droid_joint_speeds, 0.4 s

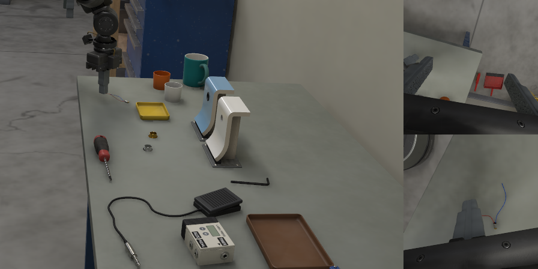R joints 101 -18 -125 61 -58 26 -140, 562 74 835, 2 2 -100, 72 70 3, 0. L joints 125 35 -108 116 -80 27 168, 466 247 1031, 0 0 -100, 0 100 0, 110. Torso joints 665. Camera 295 -1827 1513, 27 88 -38, 96 -25 11

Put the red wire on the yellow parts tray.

[0.15, 0.13, 0.03, -0.04, 0.08, 0.03, -0.11, 1.00, 0.00, 0.00, 0.00, 0.00, 0.00, 0.00, 0.00, 0.00, 0.000]
